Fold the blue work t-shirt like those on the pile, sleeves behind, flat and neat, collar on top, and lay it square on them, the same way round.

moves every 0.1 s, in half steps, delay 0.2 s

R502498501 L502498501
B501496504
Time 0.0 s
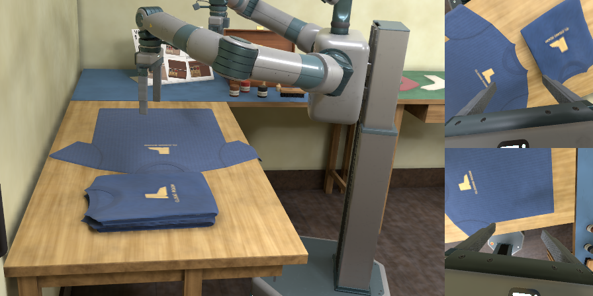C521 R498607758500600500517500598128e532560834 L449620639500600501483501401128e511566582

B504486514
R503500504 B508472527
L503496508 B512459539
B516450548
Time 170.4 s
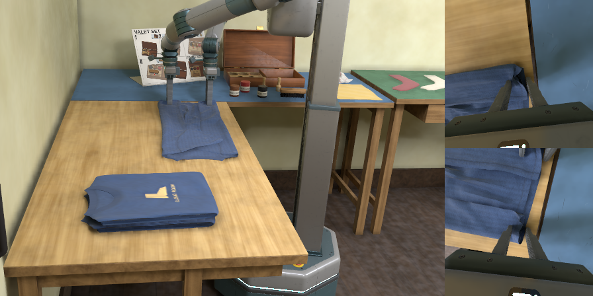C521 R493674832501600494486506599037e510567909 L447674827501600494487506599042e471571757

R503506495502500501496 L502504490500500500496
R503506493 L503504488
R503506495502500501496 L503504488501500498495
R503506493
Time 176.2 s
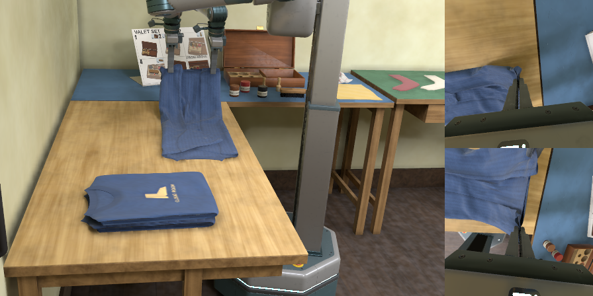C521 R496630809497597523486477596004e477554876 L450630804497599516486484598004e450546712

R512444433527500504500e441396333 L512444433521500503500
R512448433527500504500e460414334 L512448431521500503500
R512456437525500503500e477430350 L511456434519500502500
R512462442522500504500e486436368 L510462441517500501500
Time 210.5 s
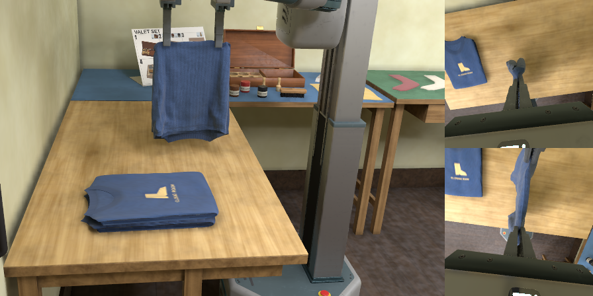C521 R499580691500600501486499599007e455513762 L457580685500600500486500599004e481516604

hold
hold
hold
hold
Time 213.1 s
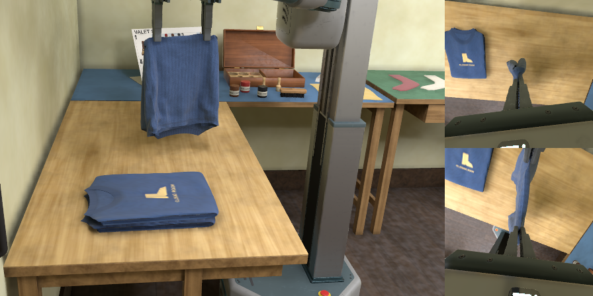C521 R488575696500600500460500591007e454513773 L448575679500600500460500591004e483514601

R434490524505464503500 L463488476503462504500e507492490
R430490523505462504500 L464490479505464504500
R430492523504462506500 L465492479505464504500
R430492523506464507500 L465492479506464505500
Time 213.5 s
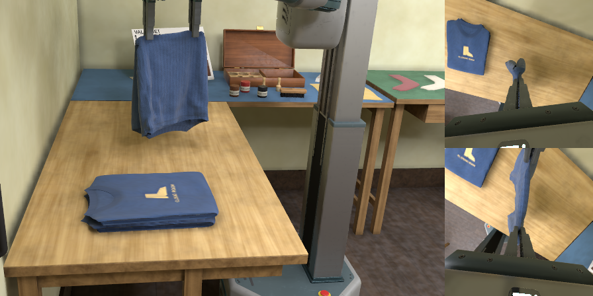C521 R477574700499600502442498581007e455514779 L442574675498600502441497581004e484513600

R429494520506464507500 L467494480506464507500
R427494519506464507500 L466494482506464507500
R425494518507464508500 L466496482506464507500
R424496516507464510500e502494514 L466496484506464507500
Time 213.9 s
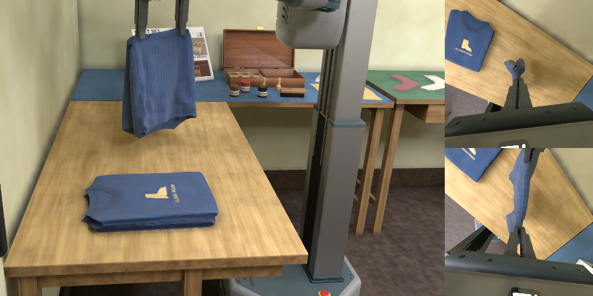C521 R465573703495600504427494568007e455514783 L436573671495600504427493568004e485512597

R423498515506466511500 L467496485507464510500
R423498515506466511500 L467496485506466511500
R422496512506466511500 L468498487506466511500
R420496511505464513500 L466498488505466513500
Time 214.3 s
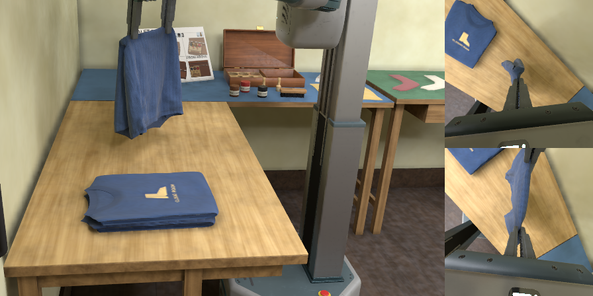C521 R452573706490599506415488552007e456514785 L430573669490599506415488551004e486513596

R419498509507464514500 L466498488505466513500
R419498509506466516500 L465498490505466513500
R417498508504466515500 L466496493506466516500
R418496506503466517500 L466496493505466518500e499498502
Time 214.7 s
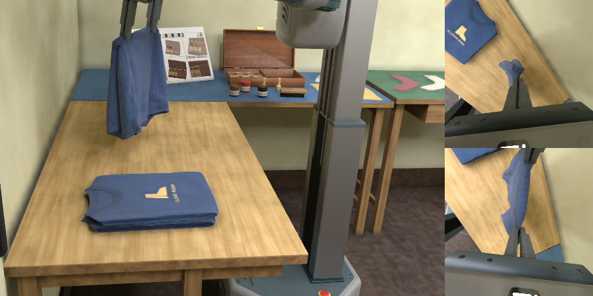C521 R439573707482598506408481534007e456514787 L424573666482598506408481534004e487513594

R416496505503468517500 L468496494503466517500
R417498503502468519500 L467496496503466517500
R417498503502468519500 L467498496503468517500
R415498502502468519500e501504507 L462498496501468518500
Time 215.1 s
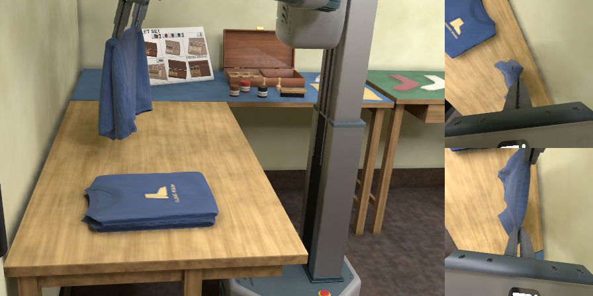C521 R425573708473596504405473516007e456514788 L418573665472596504405472516004e487513594

R414496500501468518500e501504507 L460498497501470518500
R412496499499470517500e501508512 L459496498499470517500
R415496498498470519500e500512509 L459496498499470517500
R421498499499474517500e500516509 L462496500499474517500
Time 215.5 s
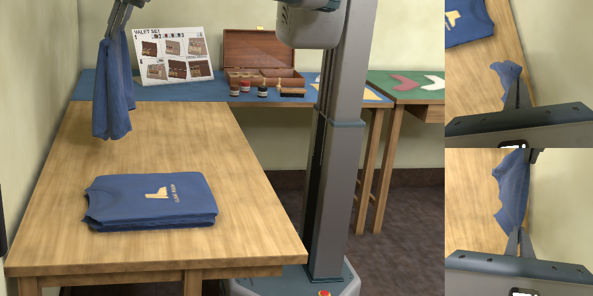C521 R411573708464593500407464499007e456515790 L412573664463593499407463499004e486513595

R432498499500476515500e500512504 L466498502500476515500
R446498497499482513500 L473496501499482511500
R460496497499486511500 L479498501500486509500
R477496498
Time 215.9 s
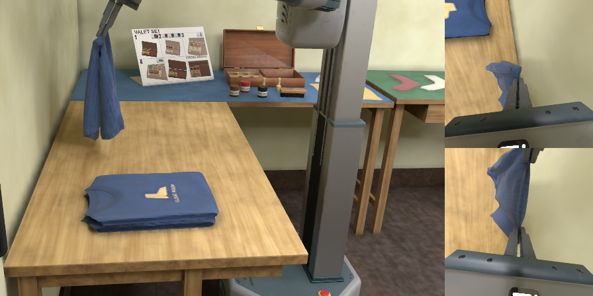C521 R398573707457590493411456486007e456516792 L405573664456590493412456486004e484513599

hold
R500498500499498502500 L500498500499498502500
hold
hold
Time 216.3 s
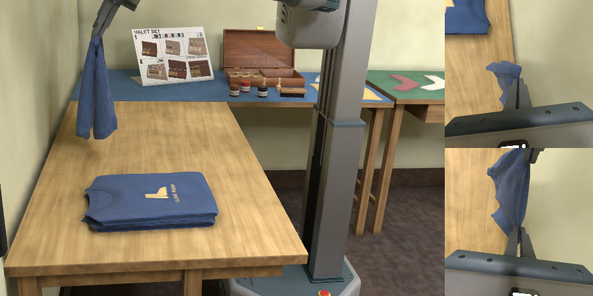C521 R394573707454588491413453482007e457517792 L403573664454588491414453482004e483514601

hold
L504496500
R503496499
R504496497 L504496500
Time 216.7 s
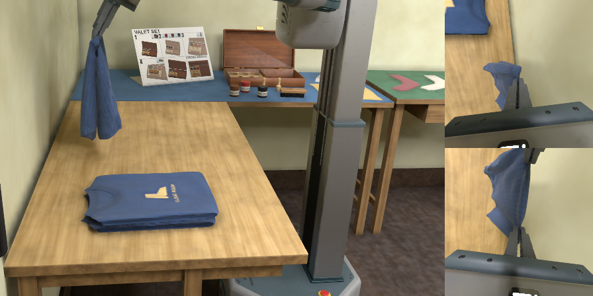C521 R394573707454588490414453482007e457517793 L403573664454588490414453482004e483514601

hold
hold
hold
hold
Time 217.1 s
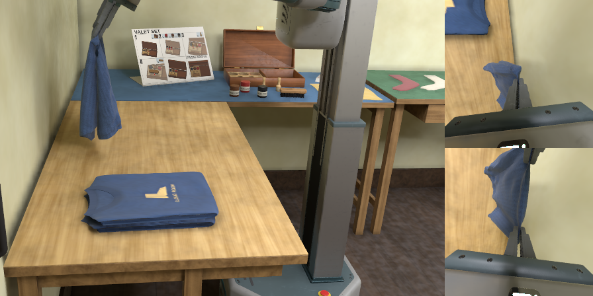C521 R394573706454588490414453482007e457517792 L403573664454588490414453482004e483514601

hold
hold
hold
hold
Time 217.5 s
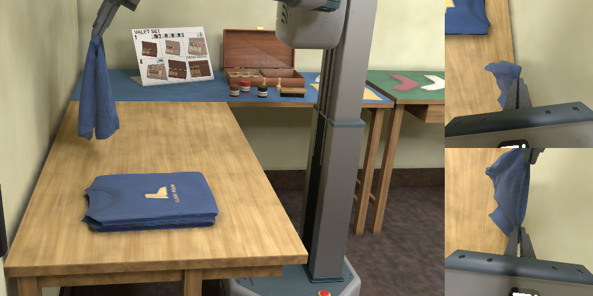C521 R394573706454588490413453482007e456517792 L403573664454588490414453482004e483514601

hold
hold
hold
hold
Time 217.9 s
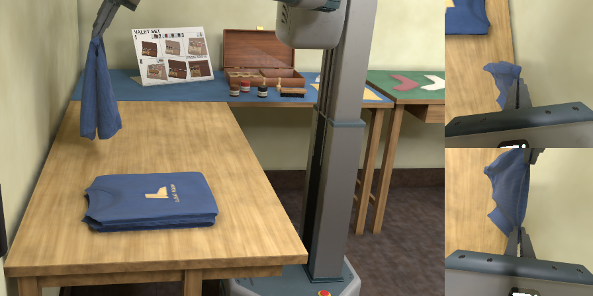C521 R394573706454588490414453482007e456517792 L403573664454588490414453482004e483514601

hold
hold
hold
hold
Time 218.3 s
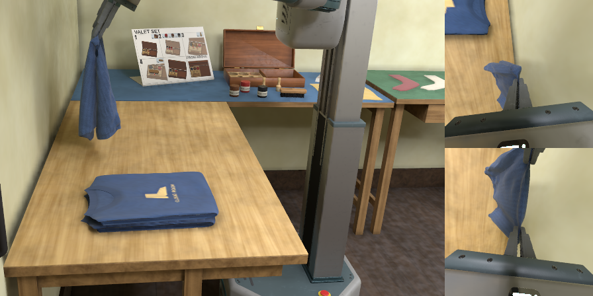C521 R394573706454588490414453482007e457517792 L403573664454588490414453482004e483514601

hold
B500504500
B500512500
R504496497 B500523500
B500533499
B500543499
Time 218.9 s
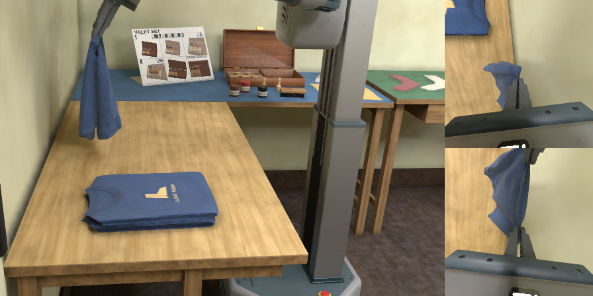C521 R394573705454588490413453482007e457517790 L403572663454588490414453482004e483514599

B500551500
B499557500
B499561500
B500565499
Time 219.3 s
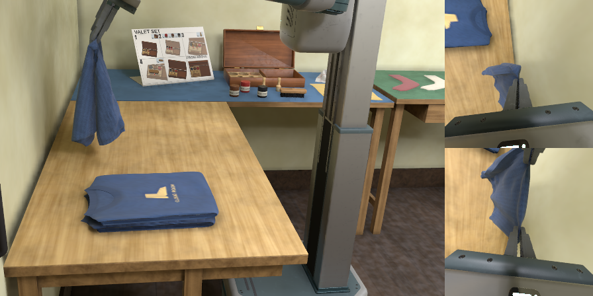C521 R397572687454588490413453482007e459517772 L406573645454588490414453482004e486514581

B500566499
B500566499
B499564500
B500560500
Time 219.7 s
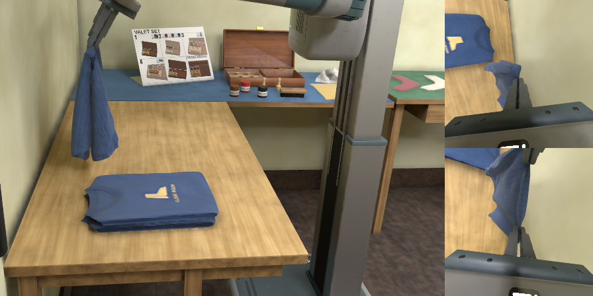C521 R401572660454588490413453483007e464517745 L410572618454588490414453482004e489514554

B500554500
B500547500
B499538500
B500528500
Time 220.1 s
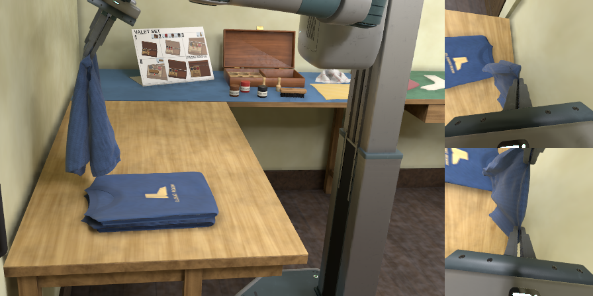C521 R405572633454588491413453482007e467517719 L413573590454588491414453482004e493514528

B500518500
B500508500
hold
hold
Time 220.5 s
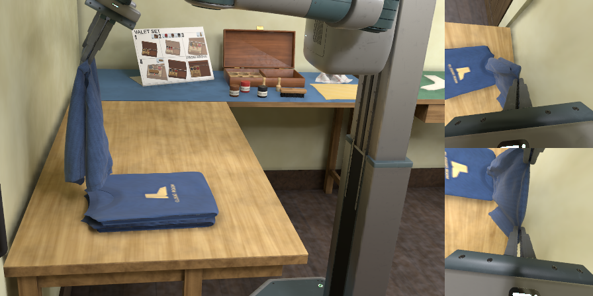C521 R406572620454588491413453483007e469517706 L415573578454588491414453482004e494514515

B500500500
hold
hold
hold
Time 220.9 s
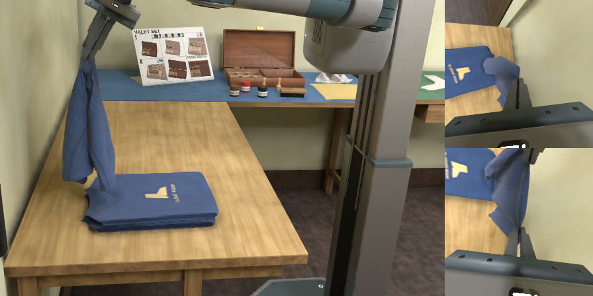C521 R406573621454588490413453483007e469517706 L415573579454588490414453482004e495514514

hold
hold
hold
hold
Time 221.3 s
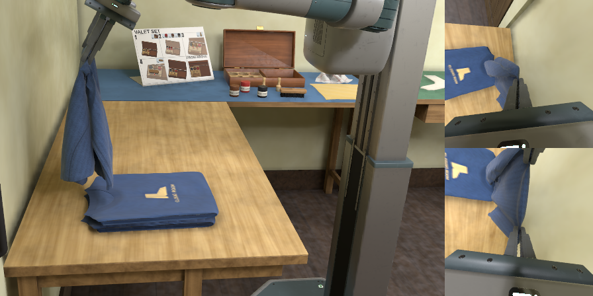C521 R406572620454588491413453483007e469517705 L415573577454588490414453482004e495514514

hold
hold
hold
hold
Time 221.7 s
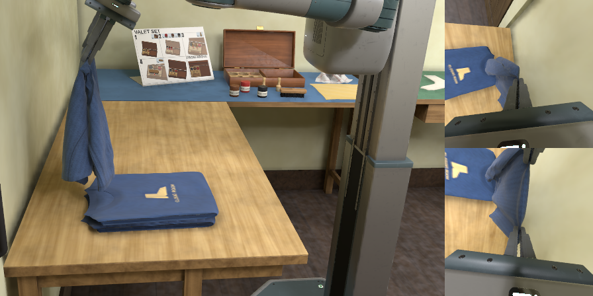C521 R406572620454588490413453483007e469517705 L415573578454588490414453482004e495514514

hold
hold
hold
hold
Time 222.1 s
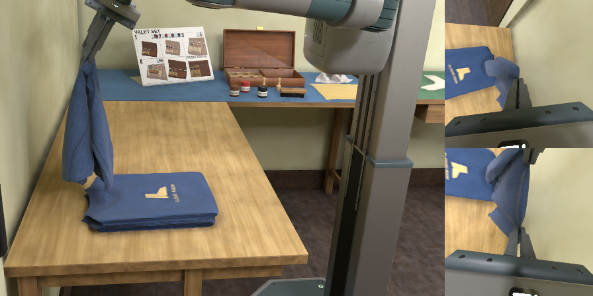C521 R406572620454588491413453483007e469517705 L415573578454588490414453482004e495514514

hold
hold
hold
hold
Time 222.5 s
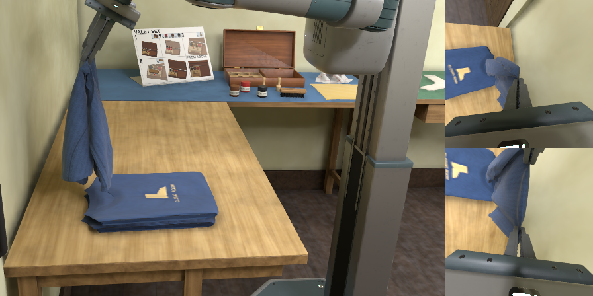C521 R406572620454588491413453483007e469517706 L415573578454588490414453482004e495514514

hold
hold
hold
hold
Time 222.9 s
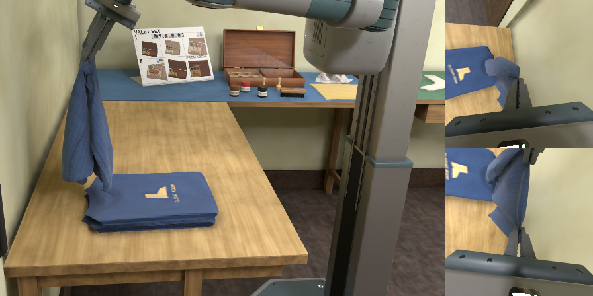C521 R406572620454588491413453483007e469517706 L415573578454588490414453482004e495514514

hold
hold
R500498496 L500498496
R494498489 L494498489
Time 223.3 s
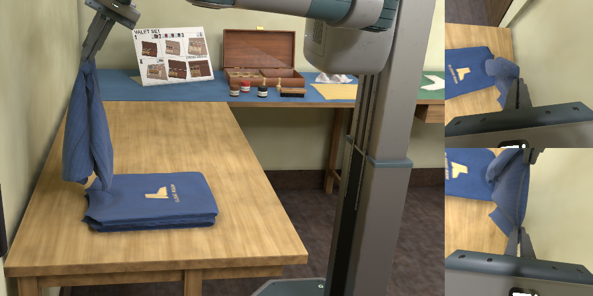C521 R406572620454588491413453483007e469517705 L415573578454588490414453482004e495514514

R488498479501500503500 L489498477499500502500
R483498470500500504500 L483498470500500504500
R478498461 L477498460
R472498456497498505500 L473498454500498504500
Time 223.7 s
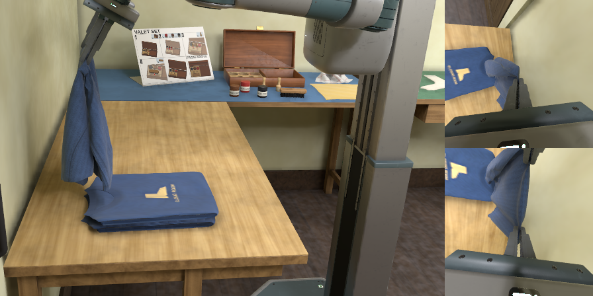C521 R405572619454588491413453483007e469517704 L414573576454588490414453482004e495514514

R469498453497498505500 L470498451499498506500
R467500452499498506500 L468498450
R467500452499500506500 L468500450497500505500
R466500451499500506500 L466500449497500505500
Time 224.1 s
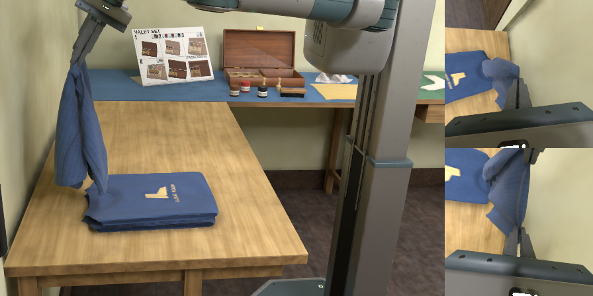C521 R401573612452587490415451483007e467518697 L409573570452587490415451482004e496515511

R466500451499500506500 L466500451497500505500
R466500451499498506500 L467500452499498506500
R466502454499498506500 L466502454499498506500
R466504454497498507500 L466504454499500506500
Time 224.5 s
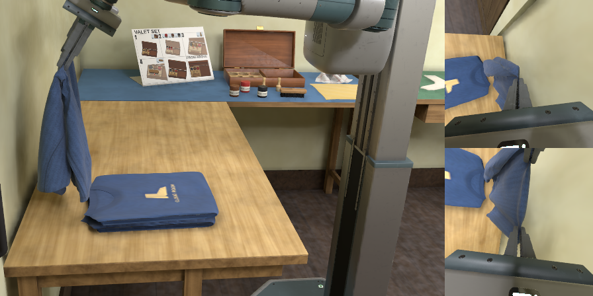C521 R395573604450586490416449483007e466519687 L404573561450586489416449483004e498517508

R466506454 L465506453497500505500
R466508455499500506500 L464508454499500506500
R466512455499500506500 L466512455499500506500e497512501
R468518459498500508500 L468518459498500508500
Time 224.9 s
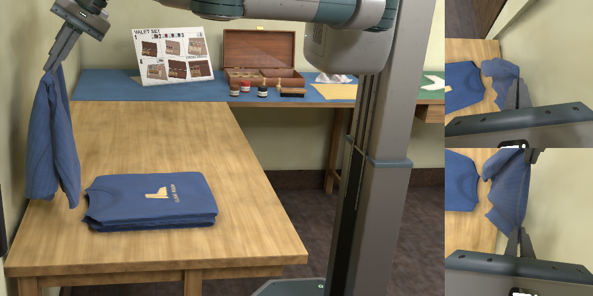C521 R389574596448584488417446482007e466520678 L398574553447584489418446483004e499518506

R477530469498500508500e503524451 L477528469
R486540482498500508500e503526470 L486540482497500505500
R496550494 L494548493497500505500
R501556503 L503556499
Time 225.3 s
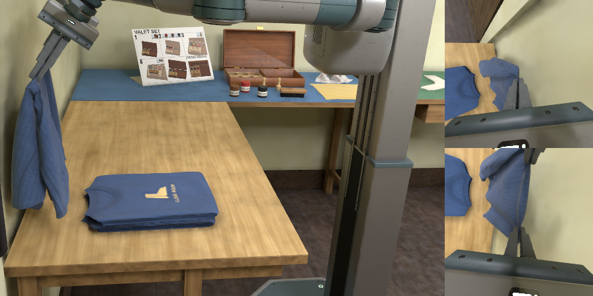C521 R383578589445583488419444483007e467523669 L392578546445583488419444483004e499520505

R505554504498500504500 L504554502500500504500
R509556504498500504500 L509556504
R518554504498500504500 L517552506500500504500
R528550506 L527550508
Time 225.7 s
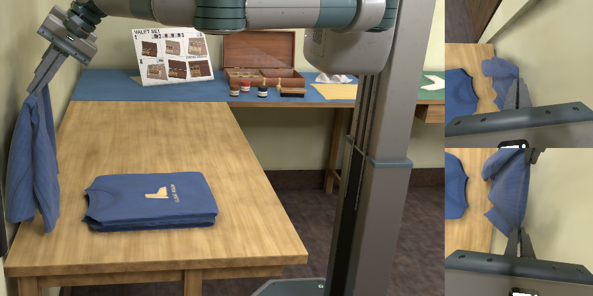C521 R382586588443581488420442483007e467528668 L391586545443581488420442483004e500525504

R540542510498500504500 L538542509498500504500
R545534512 L545534512498500504500
R551526515500500504500e499514530 L553526514
R557520515e499506530 L558518514
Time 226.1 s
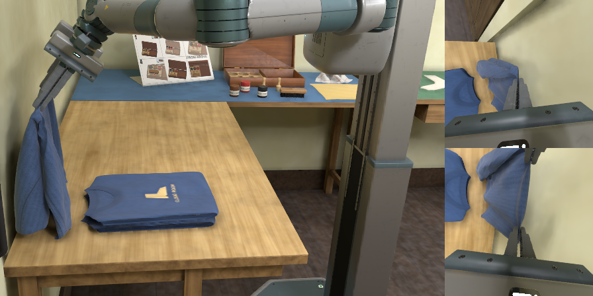C521 R386595588442580487421440484007e467533671 L394595546442580488422440483004e501530502

R559516514 L559514514499500502500
R559512514499500502500 L560512513e516508481
R560514513499500502500 L558514514500500504500e516506481
R559514514498500504500 L558514514e515508483
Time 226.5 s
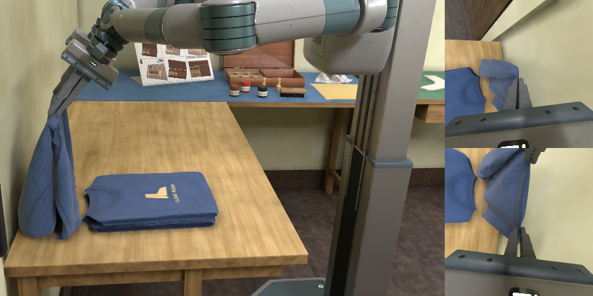C521 R394599590440579487423439484007e466534677 L403599548440579487422439484004e504533498

R559516514 L558516514500500504500
R557516515498500504500 L558516514
R558520514 L558518514498500504500
R558522514501500503500 L556520513
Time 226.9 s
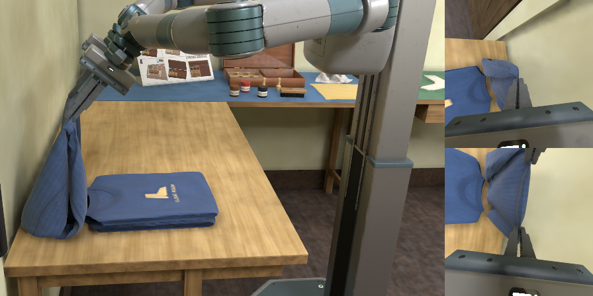C521 R403602592439578487424437484007e466536682 L412602550439578487424437484004e507534494

R556524513501500503500 L556522513498500504500
R555524515500500504500 L556524513
R553524514 L554524512
R554526512 L553526514499498502500
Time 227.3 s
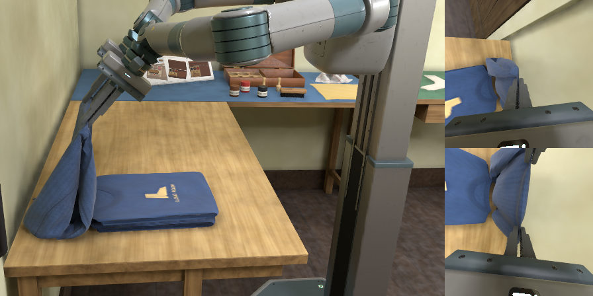C521 R412605594438577487425436484007e467538686 L421605551438577487425436484004e510537492

R552528511499500502500 L551528513500500504500
R551532513 L551530513
R551532513499500502500 L551532513498500504500e509526495
R550534512499500502500 L550532512e505522498
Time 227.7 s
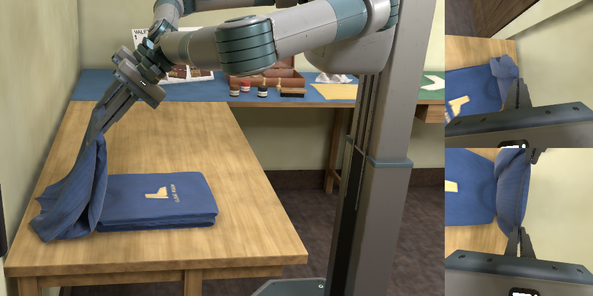C521 R420610595436576486426435484007e467542688 L429610553437576486426435484004e512541490

R545530512500500504500 L546530510
R540526510 L540528510499500502500
R532522508e504516497 L530522507
R523518506 L523516506
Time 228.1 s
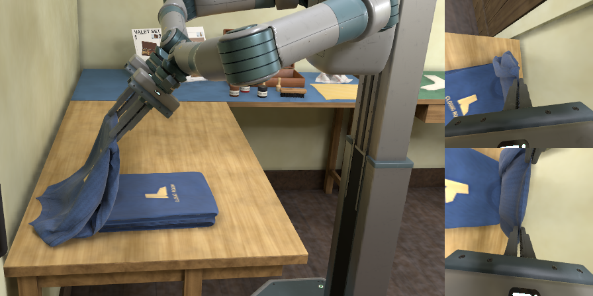C521 R428615597435575486426434485007e468547690 L437615555435575486427434485004e514545489

L515510505
hold
hold
R504498502
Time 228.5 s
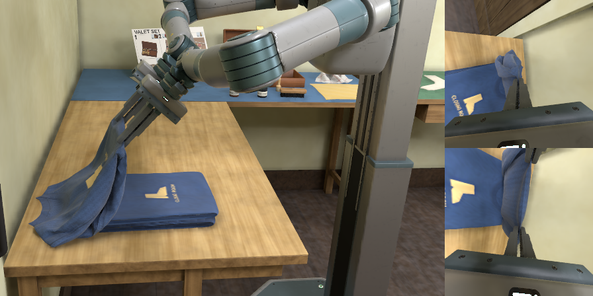C521 R432619598435574486427433485007e469549690 L441619556435575486427434485004e515547489

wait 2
L502496501501500503500
hold
R501498503
R500498504
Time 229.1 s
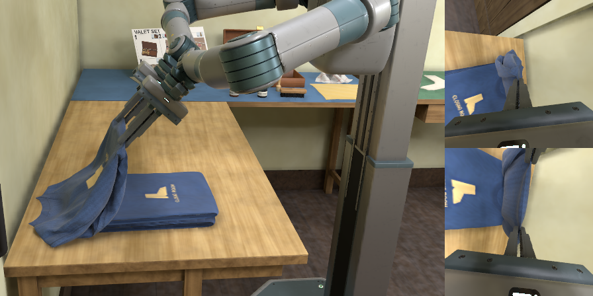C521 R432619598435575486427433484007e469549690 L441619556435575486427433485004e515548489

hold
hold
hold
hold
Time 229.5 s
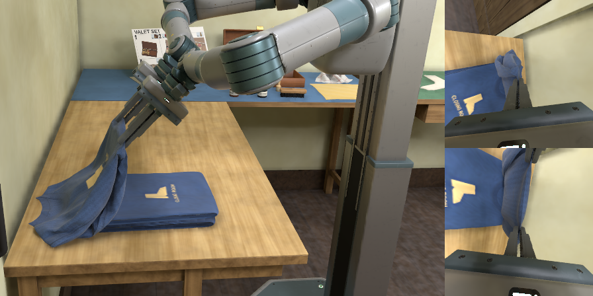C521 R432619598435575486427433484007e469549690 L441619556434574486427433485004e515548488

R504498502
R510502502499500502500 L507502503
R515508505 L514508504
R523514506 L523516506499500502500
R529522509499500502500 L532522508
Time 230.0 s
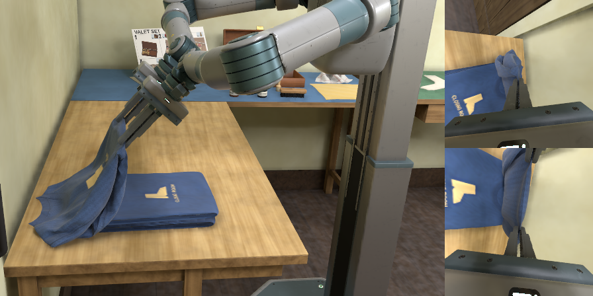C521 R432619598435574486427433485007e469550690 L441619556434574486427433484004e515548488

R540530510499500502500 L540528510
R548534511498500504500 L546534510498498504500
R551536513 L550536512
R552538511500500504500 L553538514498500504500
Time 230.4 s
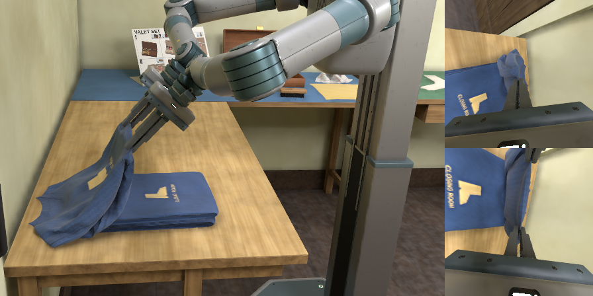C521 R437623599434574486428433485007e470553691 L446623557434574486428432485004e516551488

R551540513e511534496 L553538514e508534506
R554540512e511534496 L553538514498500504500e508534506
R554538512499500502500e512534499 L554540512e508536506
R554538512498500504500e512538497 L554540512e513538506
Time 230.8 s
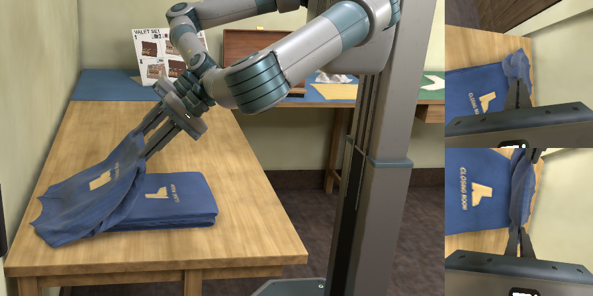C521 R445630601433573486429431485007e471559691 L454630559433573486429431485004e518557489

R554538512 L554538512501500503500e515540507
R553538514 L554538512e515538507
R553540514499500502500 L554538512500500504500
R553538514 L553538514
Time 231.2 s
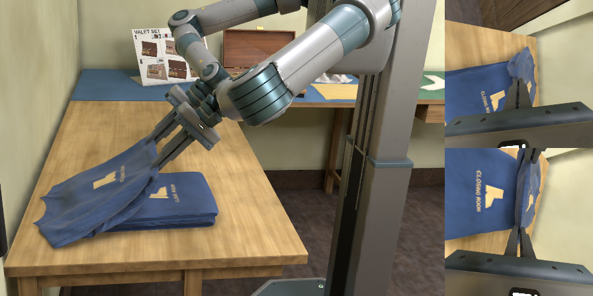C521 R453636603432571485430430485007e473565690 L462636560432572485430430485004e520563490

R556540513 L553538514499500502500
R554538512 L553538514
R556540513 L554538512
R554538512 L556538513
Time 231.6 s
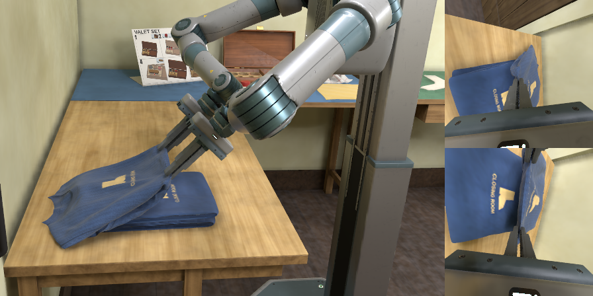C521 R462643605431571485431430486007e476571690 L471643562431571485431429485004e522570491

R556538513e519536493 L556538513e514536513
R556538513e519534491 L556538513
R555538515 L556538513
R554538512 L554538512
